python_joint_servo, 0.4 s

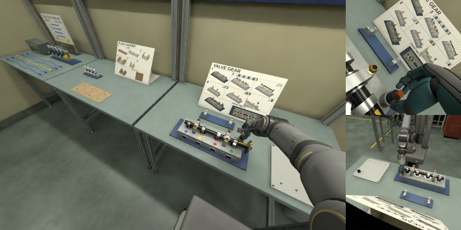R joints 17 2 26 116 1 25 -2, 492 75 99, 0 0 -100, 99 17 0, 21, tips 12 21 104, 20 55 106, 4 54 105. Torso joints 452. Base. Camera 10 199 596, 61 34 -71, 49 -87 0
arm.servo_j([0.305, 0.038, 0.446, 2.026, 0.010, 0.436, -0.038])
arm.gripper.move(0.021)
arm.move_thumb(0.012, 0.021, 0.104)
arm.move_index(0.020, 0.055, 0.106)
arm.move_middle(0.004, 0.054, 0.105)
torso.move(0.452)
base.move(0.000, 0.000, 0.000)

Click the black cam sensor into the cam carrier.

arm.servo_j([0.327, -0.116, 0.396, 1.996, 0.169, 0.617, -0.190])
arm.gripper.move(0.037)
arm.move_thumb(0.012, 0.015, 0.104)
arm.move_index(0.020, 0.064, 0.105)
arm.move_middle(0.005, 0.064, 0.105)
